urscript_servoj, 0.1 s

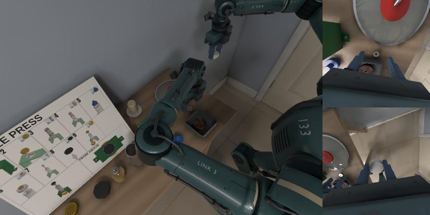R joints 110 39 -103 87 -74 91 -128, 511 -208 917, -1 0 -100, -10 -99 0, 37. L joints 96 19 -98 94 95 -84 68, 451 29 827, 1 -1 -100, -10 -100 1, 66. Torso joints 257. Base. Camera 200 394 1446, 44 -36 -82, -71 -70 -8
servoj([1.9251, 0.6824, -1.8038, 1.5098, -1.2934, 1.5878, -2.2416]) # right
rq_move(170) # right
servoj([1.6838, 0.3337, -1.7037, 1.6357, 1.6665, -1.4592, 1.1909]) # left
rq_move(103) # left
set_torso([0.257])
set_base([0.000, 0.000, 0.0000])

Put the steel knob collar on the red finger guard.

rq_move(254) # right
servoj([1.6734, 0.3308, -1.7080, 1.6301, 1.6603, -1.4534, 1.1874]) # left
